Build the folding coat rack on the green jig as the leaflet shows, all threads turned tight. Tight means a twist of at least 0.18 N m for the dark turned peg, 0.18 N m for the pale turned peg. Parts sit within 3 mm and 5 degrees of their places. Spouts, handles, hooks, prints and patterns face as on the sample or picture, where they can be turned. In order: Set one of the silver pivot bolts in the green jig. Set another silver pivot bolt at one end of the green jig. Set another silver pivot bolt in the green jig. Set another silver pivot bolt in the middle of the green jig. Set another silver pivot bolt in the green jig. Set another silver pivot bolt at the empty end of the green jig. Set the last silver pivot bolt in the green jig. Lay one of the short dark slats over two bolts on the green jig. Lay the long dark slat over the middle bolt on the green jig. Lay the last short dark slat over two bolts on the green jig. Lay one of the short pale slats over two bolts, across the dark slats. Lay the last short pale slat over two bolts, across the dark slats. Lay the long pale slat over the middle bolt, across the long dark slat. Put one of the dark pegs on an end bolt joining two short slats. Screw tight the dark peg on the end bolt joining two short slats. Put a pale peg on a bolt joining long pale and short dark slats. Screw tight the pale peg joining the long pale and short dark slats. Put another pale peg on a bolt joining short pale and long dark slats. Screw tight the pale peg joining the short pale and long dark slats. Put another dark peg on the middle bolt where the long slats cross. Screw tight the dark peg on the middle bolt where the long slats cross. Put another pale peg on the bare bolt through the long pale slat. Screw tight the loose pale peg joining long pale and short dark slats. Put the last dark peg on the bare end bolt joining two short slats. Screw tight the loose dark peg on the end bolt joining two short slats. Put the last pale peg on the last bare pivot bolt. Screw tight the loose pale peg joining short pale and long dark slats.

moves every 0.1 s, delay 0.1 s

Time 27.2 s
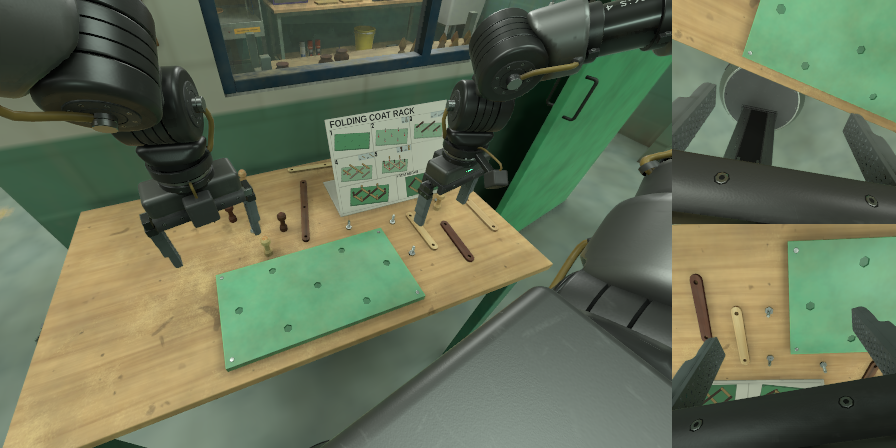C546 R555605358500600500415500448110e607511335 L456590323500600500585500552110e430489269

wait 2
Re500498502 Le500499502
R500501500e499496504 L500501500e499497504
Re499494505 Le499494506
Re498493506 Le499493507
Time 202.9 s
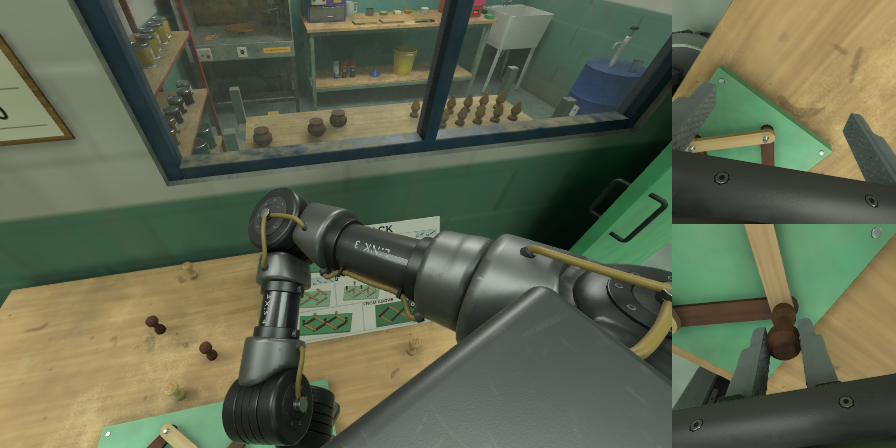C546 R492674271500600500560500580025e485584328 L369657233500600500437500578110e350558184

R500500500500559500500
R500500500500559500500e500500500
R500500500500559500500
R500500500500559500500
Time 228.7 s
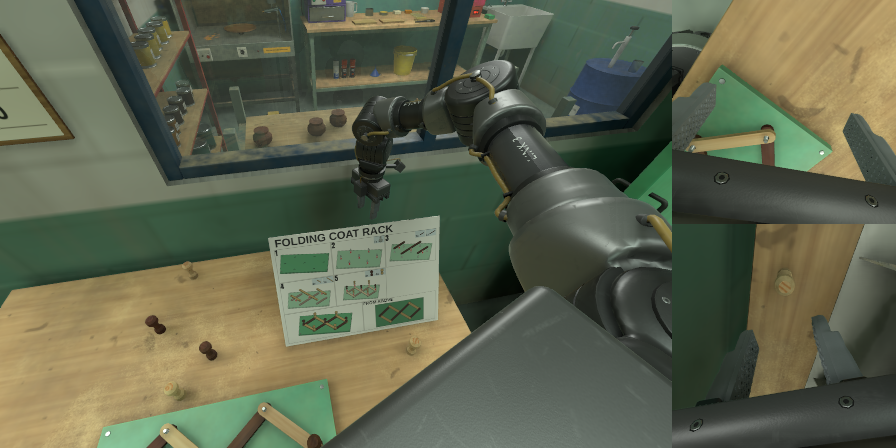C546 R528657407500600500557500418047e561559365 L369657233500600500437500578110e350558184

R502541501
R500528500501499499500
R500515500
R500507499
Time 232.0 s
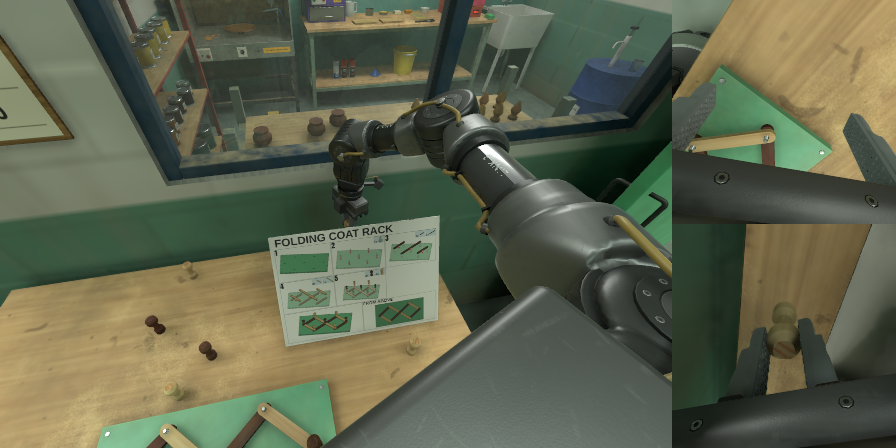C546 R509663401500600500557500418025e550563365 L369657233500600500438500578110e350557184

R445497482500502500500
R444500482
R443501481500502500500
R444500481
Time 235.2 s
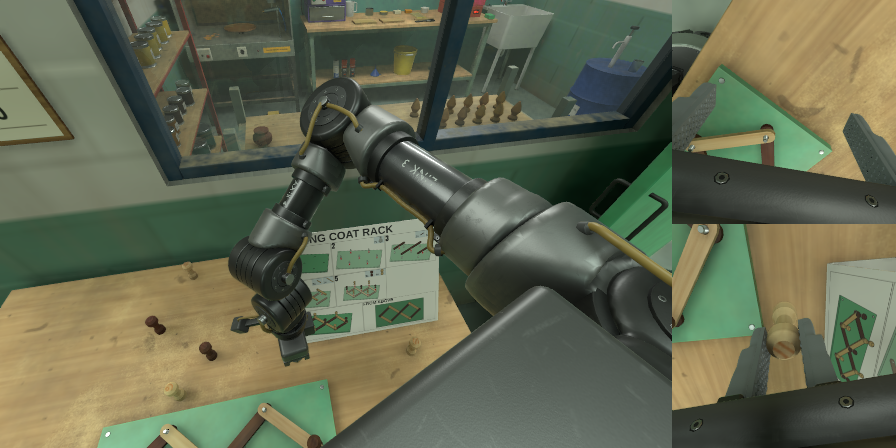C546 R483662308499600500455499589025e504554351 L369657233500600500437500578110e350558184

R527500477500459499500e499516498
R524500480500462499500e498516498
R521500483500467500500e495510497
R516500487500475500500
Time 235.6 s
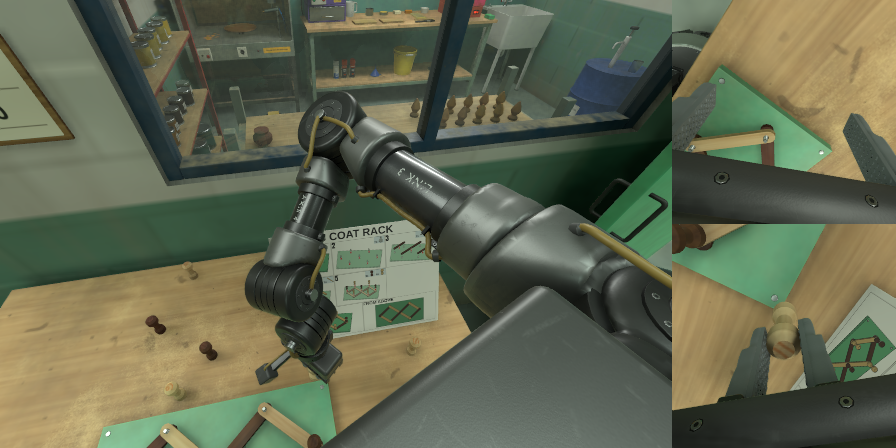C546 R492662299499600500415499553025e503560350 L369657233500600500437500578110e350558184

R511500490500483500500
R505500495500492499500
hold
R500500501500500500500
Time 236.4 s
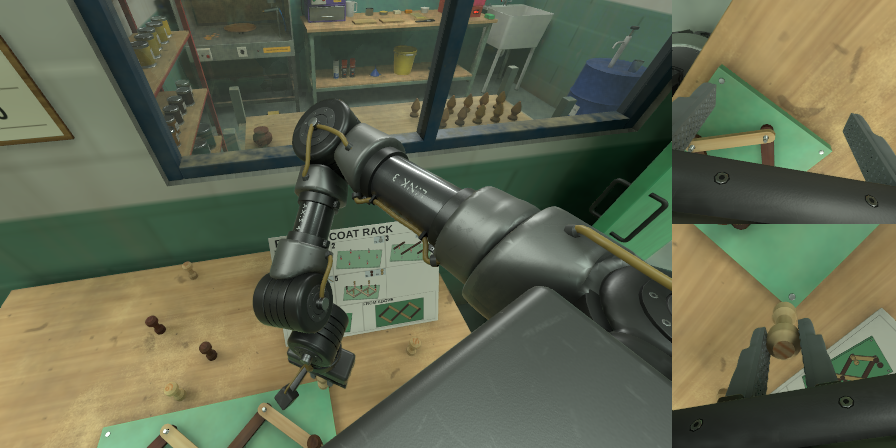C546 R495662297500600500408500540025e501561349 L369657233500600500437500578110e350558184

B475501467
R504499498 L503498499 B462502451
L505497499 B453502441
B448503436
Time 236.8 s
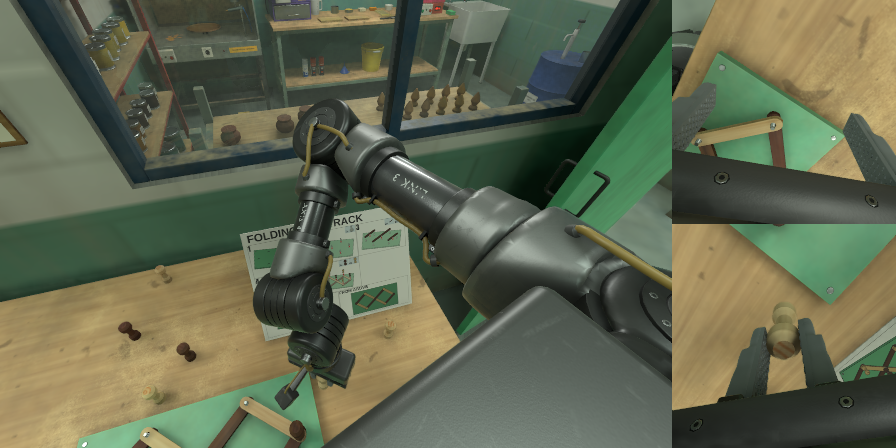C547 R496662296500600500408500540025e502561348 L369657233500600500438500578110e351558184

B447503433
B450503437
B457502447
B467501458
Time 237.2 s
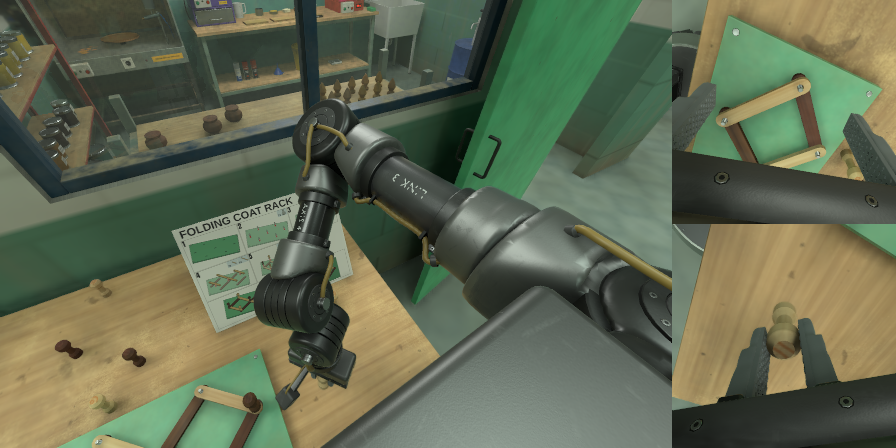C546 R495662297499600500408499540025e501561349 L369657234500600500437500578110e350558185

B480501474
B491500492
R497501503 L497501501 B489500511
B477500529
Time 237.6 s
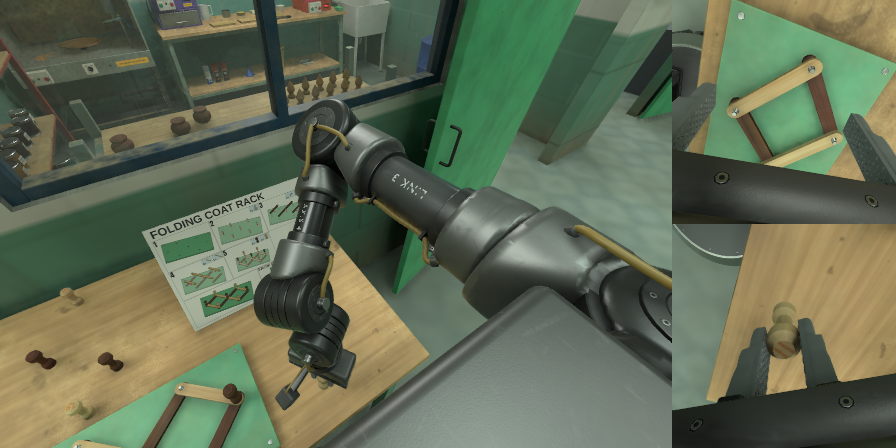C547 R495662296500600500408500540025e502561348 L369657233500600499437500578110e350558183

R499499497 L500500496 B462499546
L504498491 B450497560
L506497488 B442497568
R504498492 B440496568
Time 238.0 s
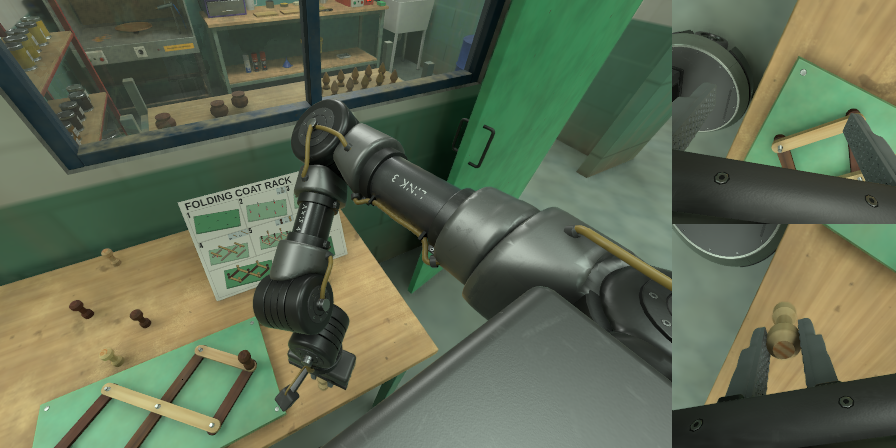C547 R496662295500600499408500540025e505560348 L370657231500600499437501578110e350558187

B444497564
B454498554
B466499540
L498502508 B480499525
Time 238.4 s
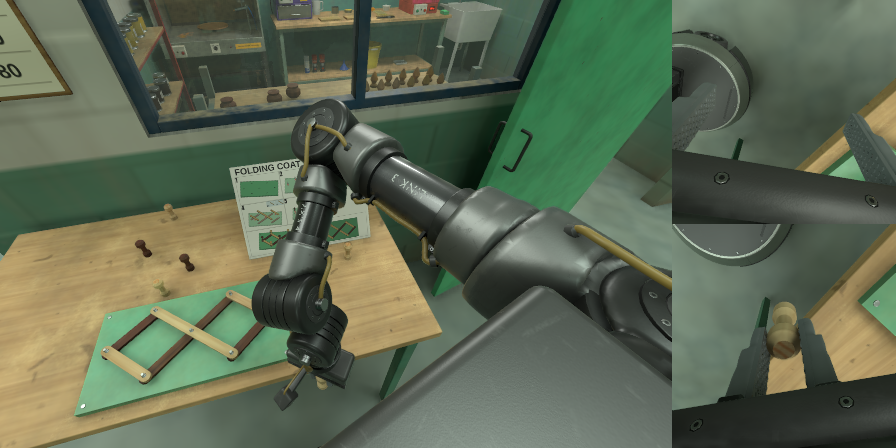C546 R495662298499600501408499540025e501561352 L369657233500600501437499578110e348558189

R499501503 B496500512
R500500501 L499501502 B512500513
L499500503 B528500526
L498501504 B541501542
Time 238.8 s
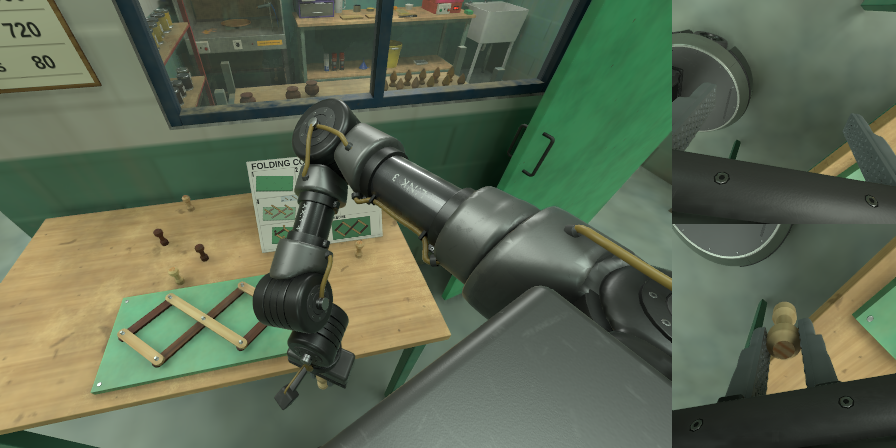C546 R495662298499600501408499540025e502561349 L368657234499600500437499578110e350558186

B551502554
R496501501 B557503560
L498501498 B560503562
B556502559
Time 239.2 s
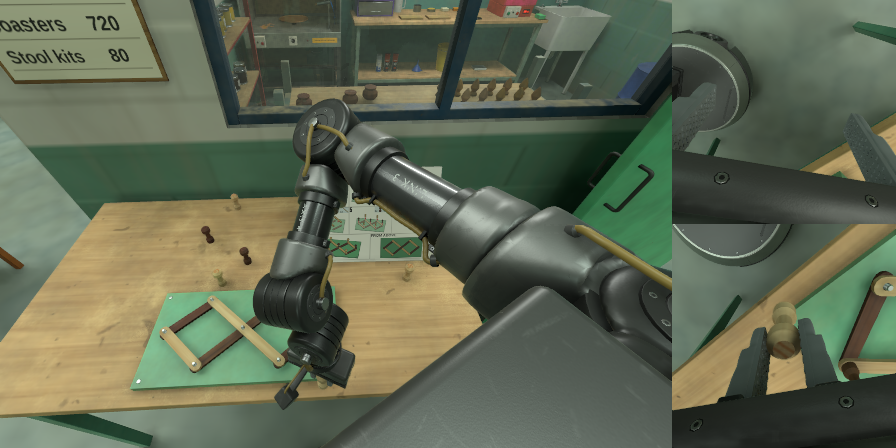C546 R495662297500600500408500540025e506561346 L369657233500600500437500578110e351558184

B549502552
B538501542
B524501527
L502499498 B510500511
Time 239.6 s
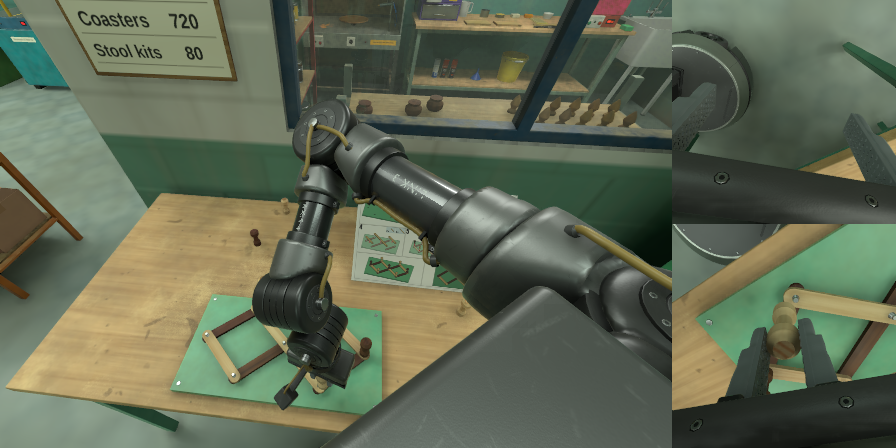C547 R496662296500600499408500540025e504561346 L369657232500600499437500578110e352558182

R504498497 L503498498
hold
hold
hold
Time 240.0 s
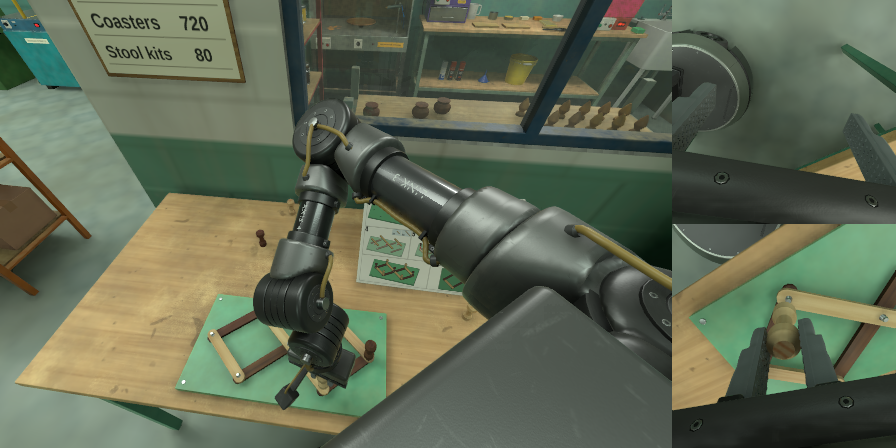C546 R495662297499600500408499540025e501561350 L369657233500600500437500578110e350558185

hold
hold
hold
hold
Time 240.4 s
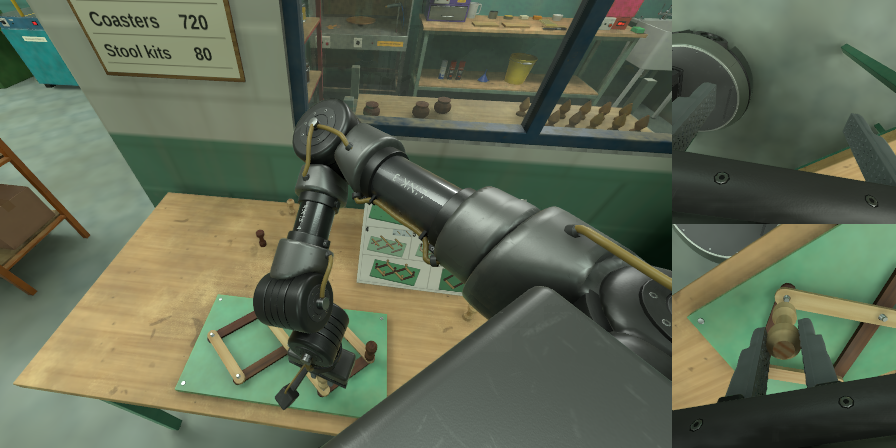C546 R496662297500600500408500540025e502561349 L369657233500600500438500578110e351558184

hold
R500500501500499500500
R499500501500496500500
R499500501500492500500
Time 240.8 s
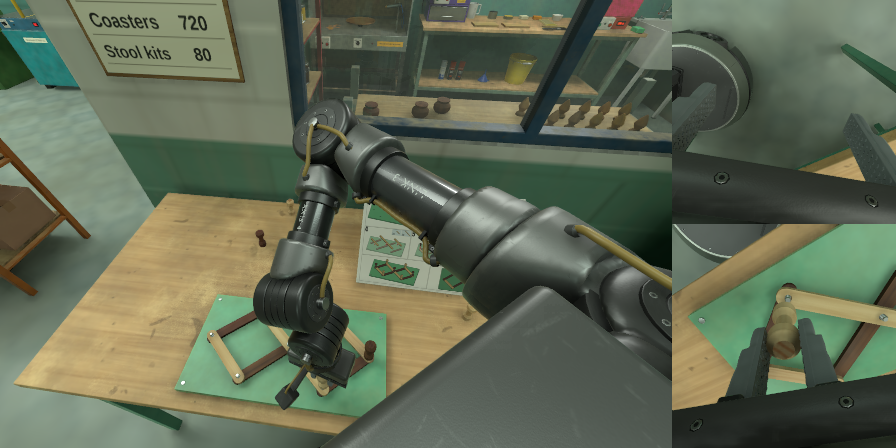C546 R495662297500600500407500538025e502561349 L369657233500600500437500578110e350558184

R499500502500487500500
R499500503500484500500
R498500503500485500500
R498500502500489500500
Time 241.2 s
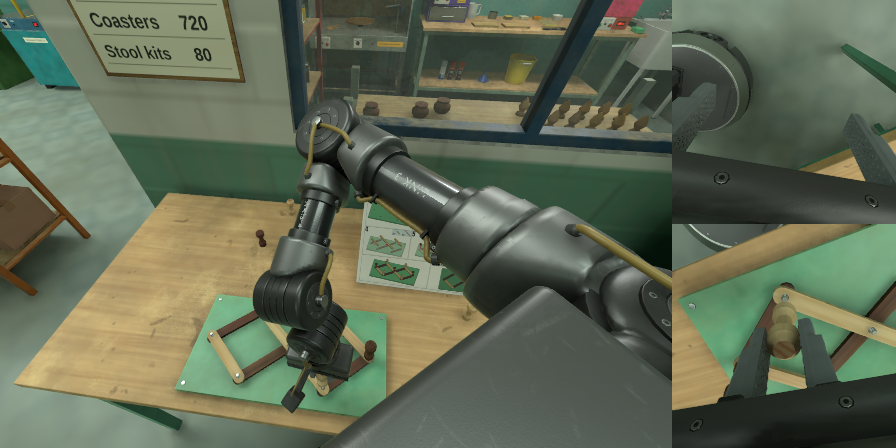C546 R495662298500600500402500519025e503561350 L369657233500600500437500578110e350558184

hold
R500500500500498500500
hold
hold
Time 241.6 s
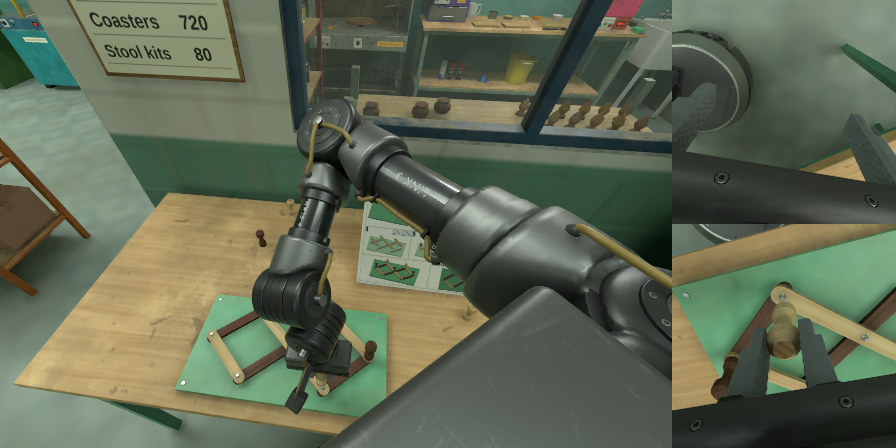C546 R494662298500600500401500513025e503561350 L369657233500600500437500578110e350558184

R502507499
R502515498
R501521498e504525499
R500523499e510531501
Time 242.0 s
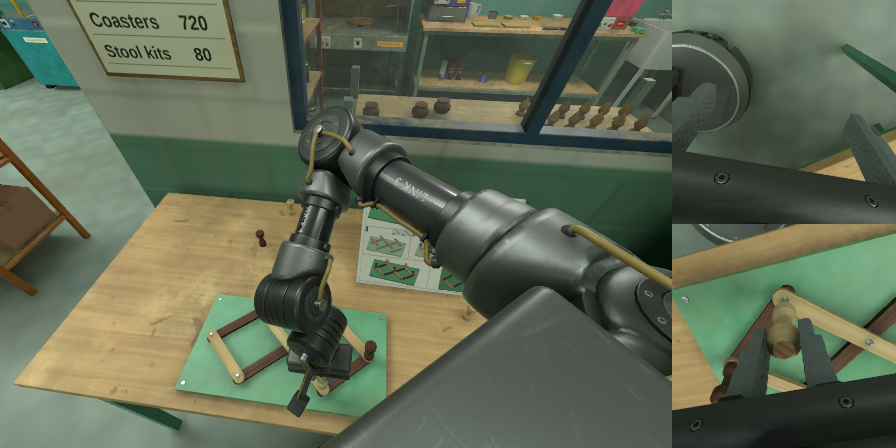C546 R495666298500600500401500513025e503564350 L369657233500600500437500578110e350558184

R501518500e510526500
R501512500e506516500
R500508500
R500506500
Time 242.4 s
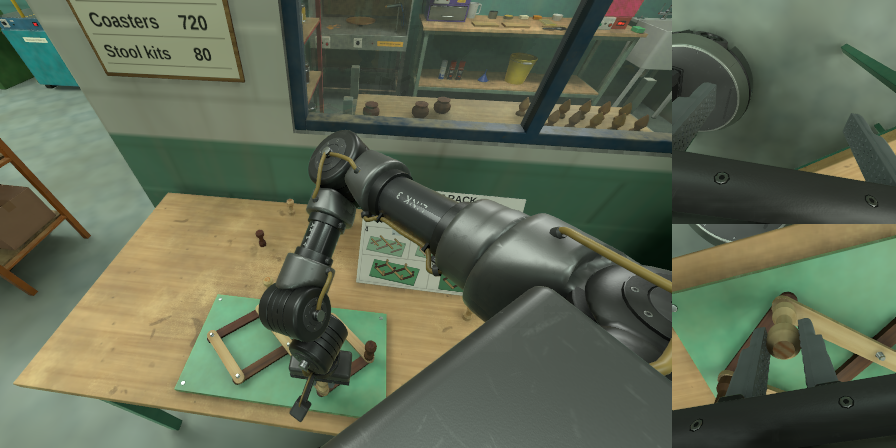C546 R495673297500600500401500513025e506573350 L369657233500600500438500578110e350558184

R500504500
hold
hold
R500502500500523500500
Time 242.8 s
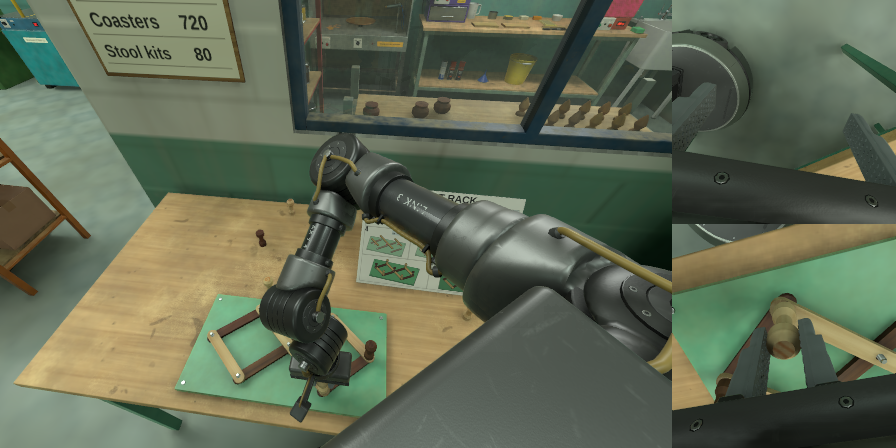C546 R495674298500600500401500513025e507575350 L369657233500600500437500578110e350558184

R500502500500547500500
R500502500500559500500
R500502500500559500500
R500502501500559500500e503503501
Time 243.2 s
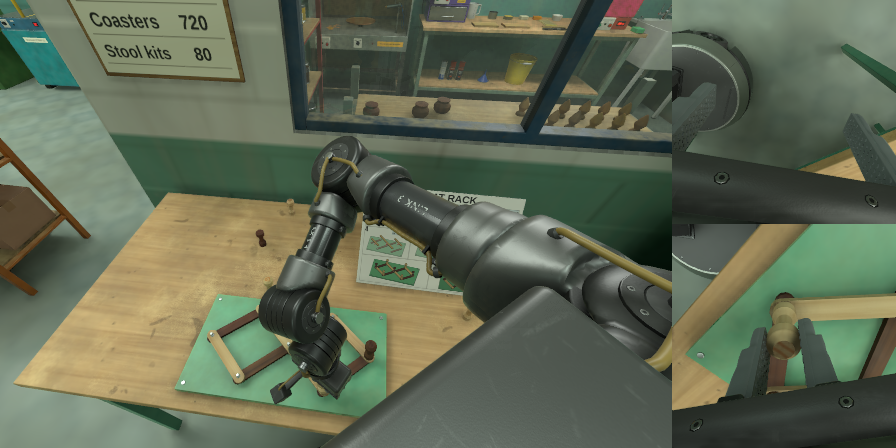C546 R495674298500600500434500576025e508577350 L369657233500600500437500578110e350558184

R500502501500559500500
R501502501500560500500
R501502500500560500500
R501502500500560500500e501503500
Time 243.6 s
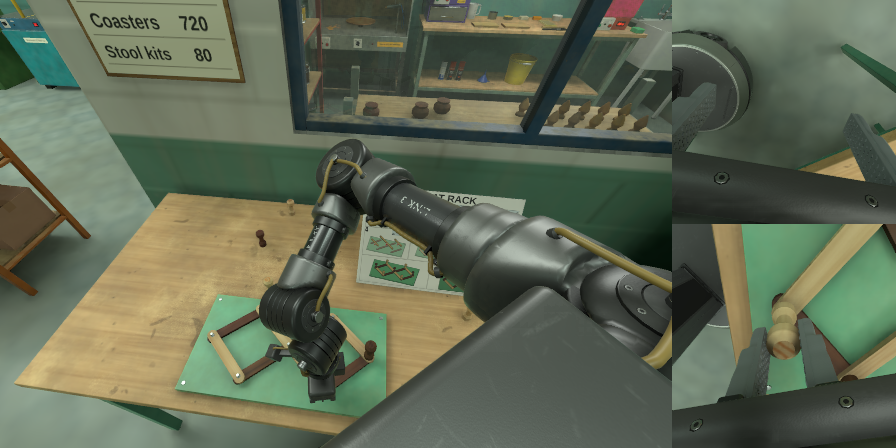C546 R495674298500600500511500599025e510578351 L369657233500600500437500578110e350558184

R501502501500560500500
R501502501500560499500
R501502501500559499500
R501502500500559499500
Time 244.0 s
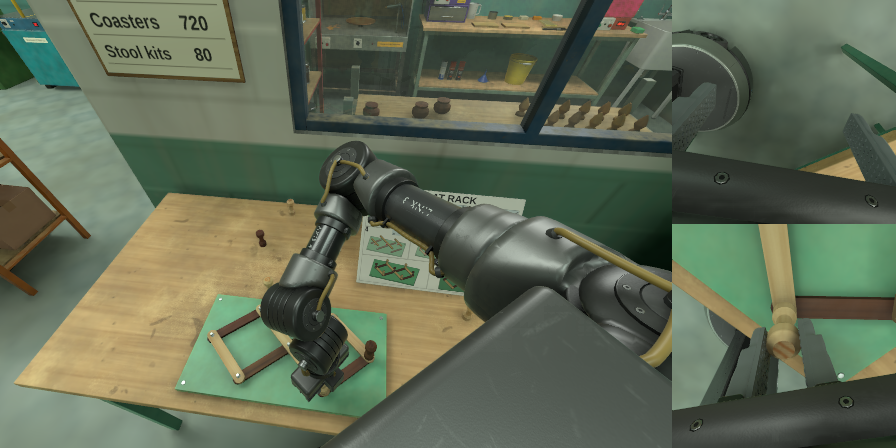C546 R495674298500600499581501558025e511579351 L369657233500600500437500578110e350558184

R501502500500560499500e499504498
R501502500500560499500
R502502500500560499500
R502502500500559499500
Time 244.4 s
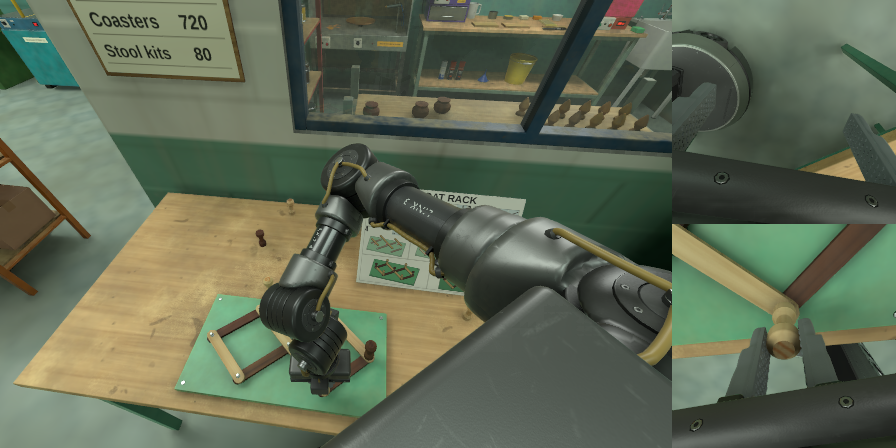C546 R495674298499600500598501478025e512581351 L369657233500600500437500578110e350558184

R502502500500559499500e501503500
R502502500499560499500
R502502500499559499500
R501502500499559499500
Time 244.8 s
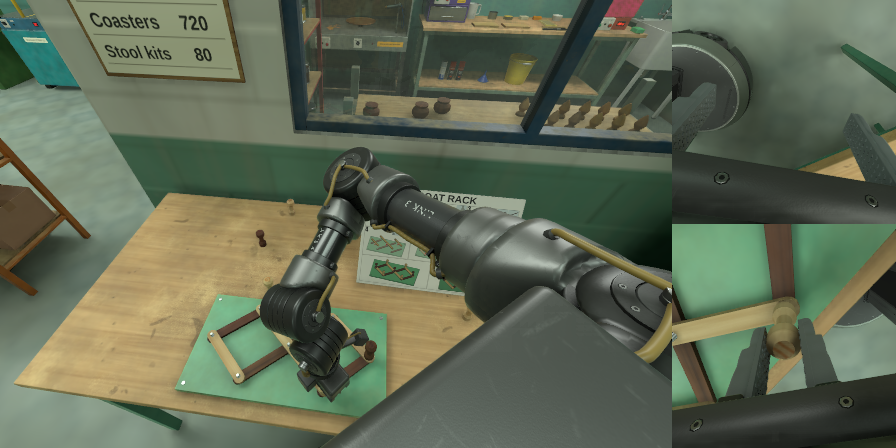C546 R495674298499600500558501419025e512582351 L369657233500600500437500578110e350558184

R501502500500559499500e500504499
R501502499500559499500
R501502499499556500500e508512499
R501502500499537500500e512515500
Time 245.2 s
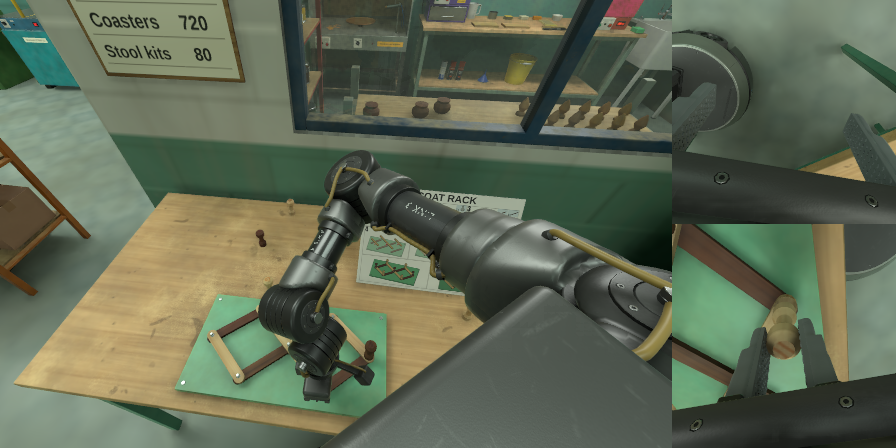C546 R495674298500600501480501402025e513583351 L369657233500600500437500578110e350558184

hold
hold
hold
hold
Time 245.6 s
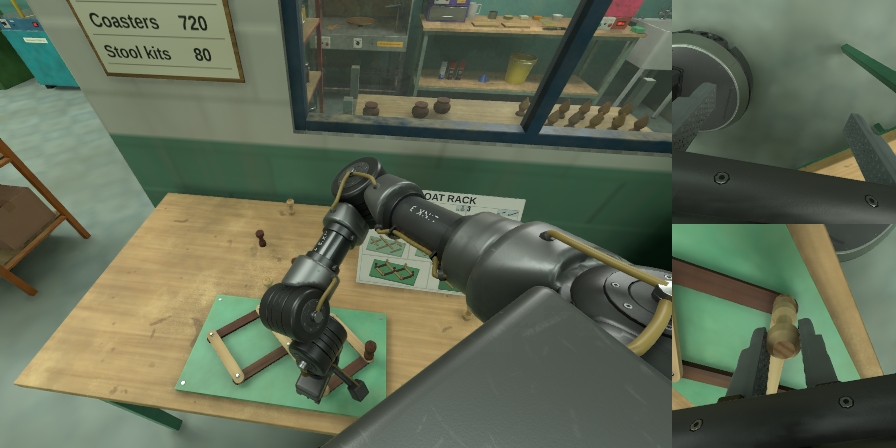C546 R494674298500600500459500409025e515587351 L369657233500600500437500578110e350558184

R500500500500500500500
hold
hold
hold
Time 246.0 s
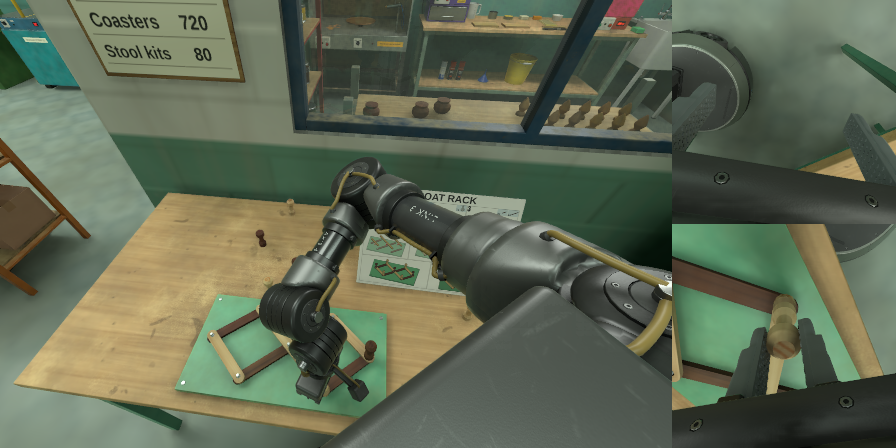C546 R495674298500600500459500409025e515586351 L369657233500600500437500578110e350558184

R500501500500478500510e492488500
R501502499500454500509
R501502500500442500500
R501501500500442500500e496495499
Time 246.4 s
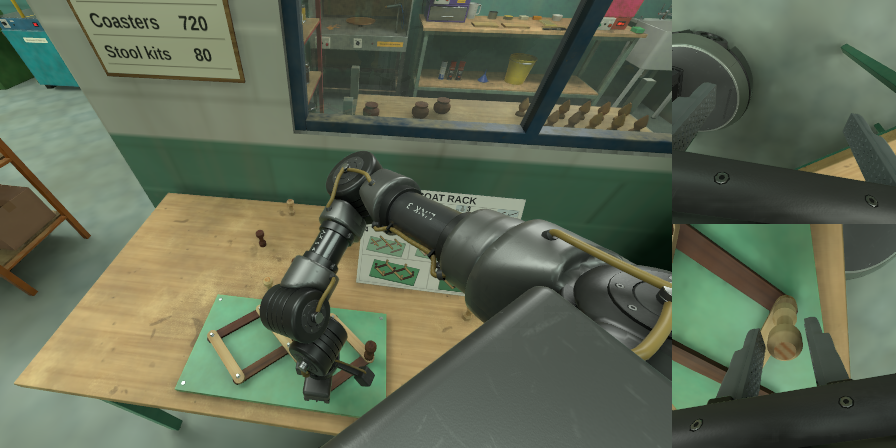C546 R495675298500600500509500400034e514584351 L369657233500600500437500578110e351558184

R500499500500442500500
R500499500500441500500
R500500500500441500500
R500500500501441500500
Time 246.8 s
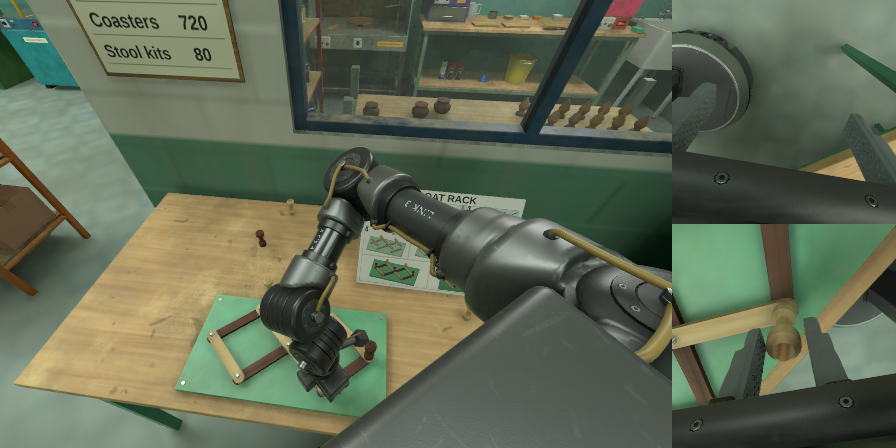C546 R495674298500600500579500439034e512582351 L369657233500600500437500578110e350558184

R500500500501441500500e495496499
R500500500500441500500
R500500500500441500500
R501500500500441500500
